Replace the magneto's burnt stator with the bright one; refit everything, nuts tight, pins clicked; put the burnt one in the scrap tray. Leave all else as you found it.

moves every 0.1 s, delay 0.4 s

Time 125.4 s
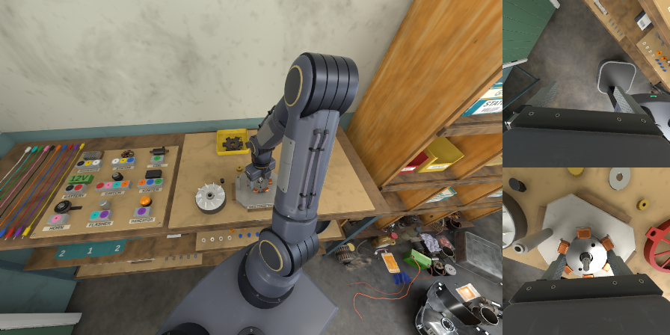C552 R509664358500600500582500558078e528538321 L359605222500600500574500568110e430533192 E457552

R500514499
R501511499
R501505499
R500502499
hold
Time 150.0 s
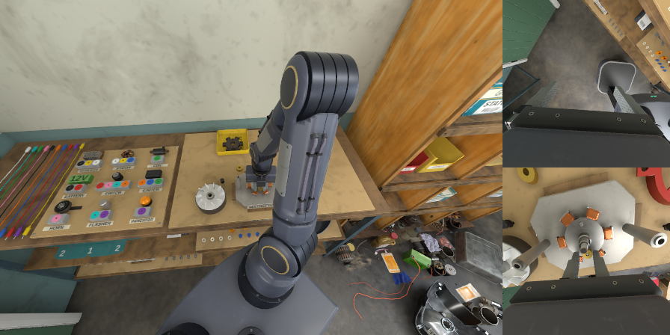C552 R509662350499600500600501498026e526535315 L359605222500600500574500568110e430533192 E457552

R515521546500497500500
R516530546500497500500
R516532546500497500500
R515531544500497500500
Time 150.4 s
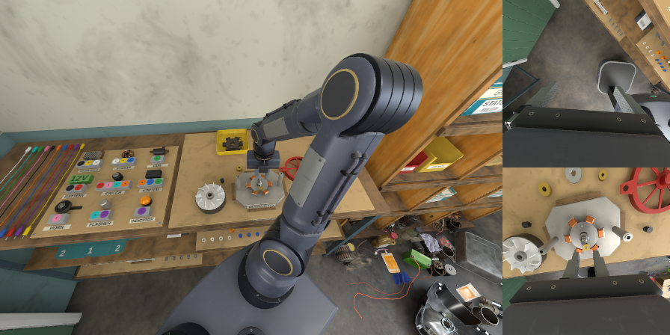C552 R511647356499600501600501501027e537533307 L359605222500600500574500568110e430533192 E457552

R514529541501497500500
R513526536
R511521530501498500500
R507514519
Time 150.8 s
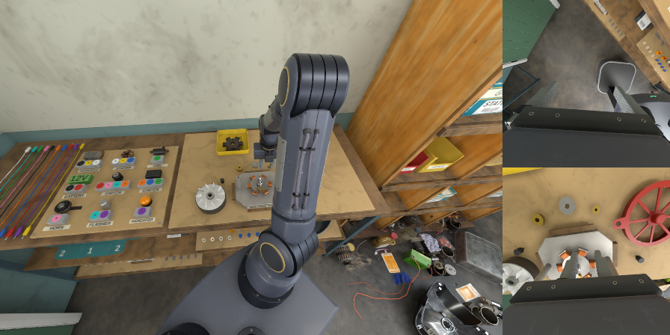C552 R517658374500600500600500505032e524539324 L359605222500600500574500568110e430533192 E457552

R503506508
hold
hold
hold
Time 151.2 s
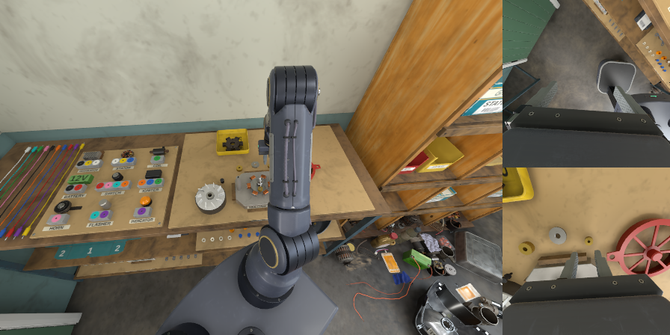C552 R522669389500600500600500508032e521550338 L359605222500600500574500568110e430533192 E457552

hold
hold
R500499499
hold
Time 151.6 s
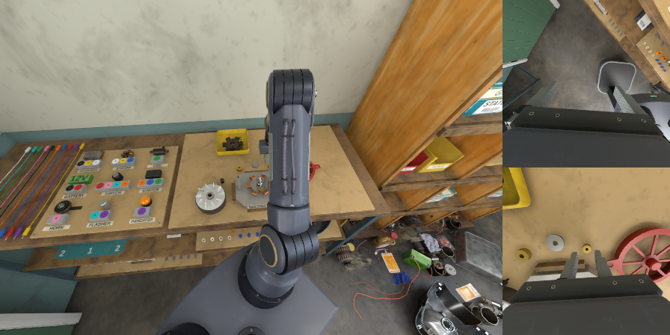C552 R523670392500600500600500509032e521552340 L359605222500600500574500568110e430533192 E457552

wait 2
R501510501
R501520502
R501523502
R500517501500500500468
R501509499
hold
